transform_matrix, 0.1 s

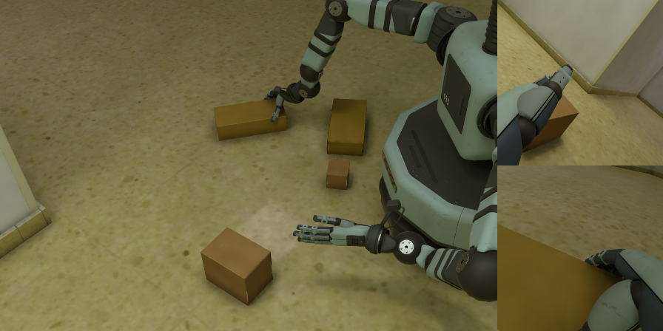R 517 -515 52, 58 5 -81, 9 -100 1, 81, tips 16 -23 97, 18 98 99, 3 97 101, -10 103 94. L 431 127 216, 34 -93 -8, -94 -35 3, 25, tips 47 -87 62, 22 -120 81, 4 -129 85, -15 -122 82. Camera 587 1029 1176, 1 -75 -66, -99 6 -8
right matrix: 0.810 0.087 0.580 0.517 0.074 -0.996 0.045 -0.515 0.582 0.006 -0.813 0.052; gripper: 0.081; thumb: 0.016 -0.023 0.097; index: 0.018 0.098 0.099; middle: 0.003 0.097 0.101; ring: -0.010 0.103 0.094
left matrix: 0.056 -0.937 0.345 0.431 -0.069 -0.348 -0.935 0.127 0.996 0.028 -0.084 0.216; gripper: 0.025; thumb: 0.047 -0.087 0.062; index: 0.022 -0.120 0.081; middle: 0.004 -0.129 0.085; ring: -0.015 -0.122 0.082

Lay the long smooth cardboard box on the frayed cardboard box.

right matrix: 0.794 0.216 0.568 0.507 0.179 -0.976 0.122 -0.510 0.581 0.005 -0.814 0.051; thumb: 0.011 -0.020 0.098; index: 0.018 0.092 0.101; middle: 0.004 0.094 0.102; ring: -0.010 0.100 0.096
left matrix: 0.055 -0.937 0.345 0.431 -0.069 -0.348 -0.935 0.127 0.996 0.028 -0.084 0.216; middle: 0.003 -0.128 0.085
